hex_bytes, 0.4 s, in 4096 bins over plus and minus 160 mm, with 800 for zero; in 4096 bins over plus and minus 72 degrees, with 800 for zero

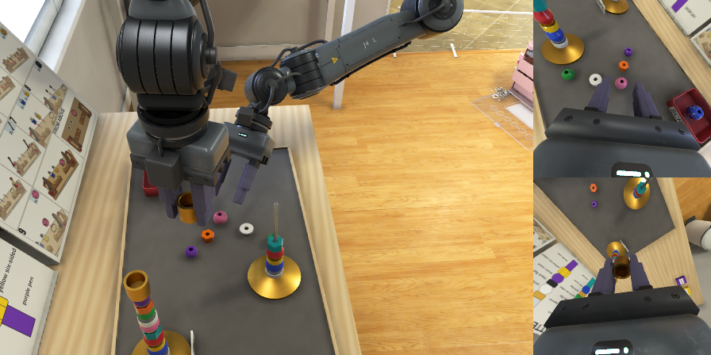R -90 453 398, 0 100 0, 95 0 -31, 29. L -71 678 632, -34 62 -71, -90 0 43, 41. Base. Camera 738, 0 71 70, 100 0 0

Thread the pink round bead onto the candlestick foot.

800800800800800800FFF7E08099997F5800809A02800800800
